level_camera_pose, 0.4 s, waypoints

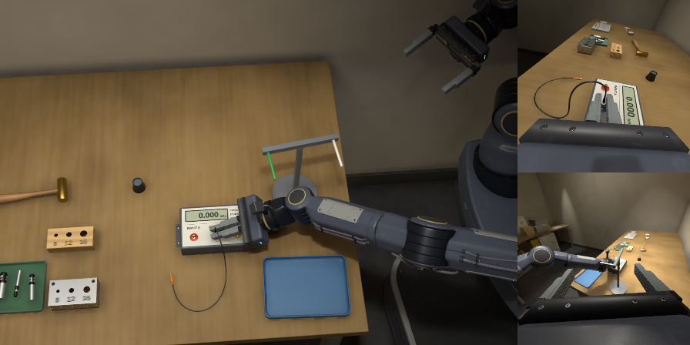R 368 1231 929, -79 22 -57, -59 -1 81, 110. L -89 1555 695, -90 42 -11, -15 -7 99, 8. Camera 2423, 1 88 48, 100 -1 0
R592808482421522443441499581110 L478889424410542489485493599008

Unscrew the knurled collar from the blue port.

L478889424413542475467488594023
